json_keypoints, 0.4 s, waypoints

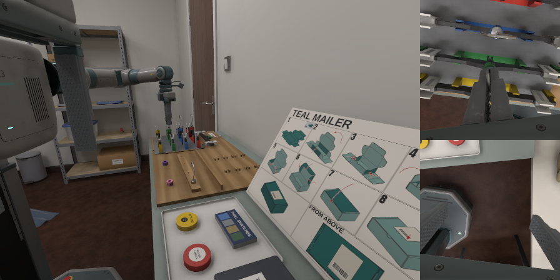R 456 -392 277, 0 0 -100, 0 -100 0, 128. L 441 506 132, 0 0 -100, 51 -86 0, 3. Base. Camera 612 -589 352, 5 96 -29, 100 -6 -3
{"right": {"points": [456.6, -392.1, 397.0, 456.3, -317.9, 277.1, 456.4, -465.9, 276.9]}, "left": {"points": [441.2, 505.7, 252.1, 447.2, 495.6, 132.1, 435.4, 515.5, 132.1]}, "base": [0.0, 0.0, 0.000]}

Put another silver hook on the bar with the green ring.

{"right": {"points": [456.5, -392.8, 396.9, 456.4, -318.7, 277.0, 456.4, -466.7, 276.8]}, "left": {"points": [441.0, 506.4, 252.2, 438.7, 496.1, 132.2, 444.1, 515.5, 132.2]}, "base": [0.0, 0.3, 0.000]}
